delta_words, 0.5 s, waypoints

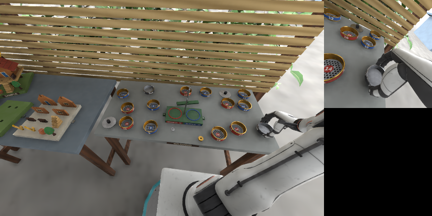R 658 704 409, -9 99 4, 36 0 93, 83, tips 21 15 177, 34 119 178, 9 120 178, -14 57 89, -30 56 80. Base. Camera 736, 0 77 63, 100 0 0

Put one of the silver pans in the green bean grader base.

R left 1 up 14 away 1 close 15t501529497i499485499m500484498r499501492l500502494 B500500500
